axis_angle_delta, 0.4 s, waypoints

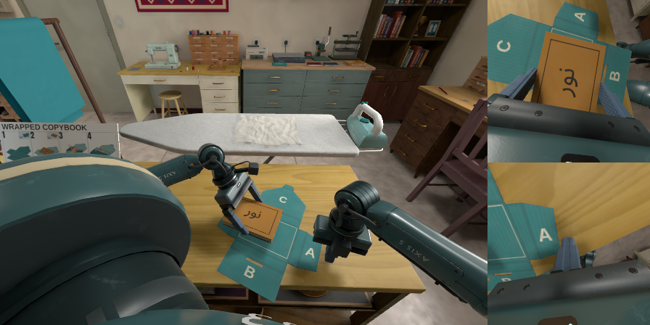R 423 75 34, -3 -3 -100, 43 -90 2, 0. L 361 290 69, 19 -53 -82, -94 -34 0, 105. Base. Head 44 38. Camera 91 60 538, 56 55 -62, 70 -72 0

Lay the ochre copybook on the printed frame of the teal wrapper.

right position: 0.0 0.1 0.1; rotation: -0.03 -0.98 -0.18 0.2
left position: 1.5 -3.8 -2.2; rotation: -0.81 -0.53 0.25 0.2; gripper: 8.8
base: 0.0 0.0 0.0
